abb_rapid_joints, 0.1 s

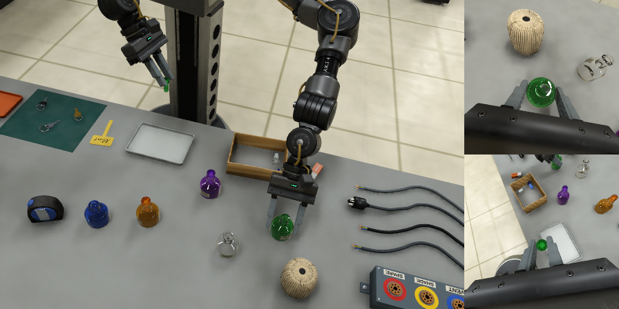R joints 90 -14 -75 74 -70 -4 -92, 471 249 1005, 2 58 -82, 100 -4 0, 21. L joints 85 69 -112 71 -23 -4 -74, 624 668 835, 65 13 -75, 20 -98 0, 54. Torso joints 691. Camera 1121 701 1613, -62 -23 -75, -43 90 8
T_ROB_R: MoveAbsJ [89.7,-14.0,-74.6,74.5,-69.5,-4.4,-91.8], vmax, fine, tool0;
T_ROB_R: g_MoveTo 20.6;
T_ROB_L: MoveAbsJ [84.6,69.5,-112.3,70.7,-23.0,-4.3,-74.4], vmax, fine, tool0;
T_ROB_L: g_MoveTo 54.1;
Set_torso [690.8];

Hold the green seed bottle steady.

T_ROB_R: MoveAbsJ [89.7,-13.9,-74.6,74.7,-69.6,-4.5,-91.7], vmax, fine, tool0;
T_ROB_R: g_MoveTo 0.0;
T_ROB_L: MoveAbsJ [89.1,72.0,-111.4,75.1,-28.1,-4.3,-77.1], vmax, fine, tool0;
T_ROB_L: g_MoveTo 44.3;
